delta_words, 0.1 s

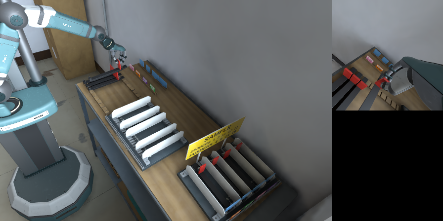R -225 769 1132, -4 100 -1, 80 4 59, 1, tips 16 38 123, 24 54 125, 6 54 124. Base. Camera 948, 5 72 70, 100 -7 0

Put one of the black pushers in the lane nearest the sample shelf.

R right 0 close 1t501515494i498493497m500494497 B504500500
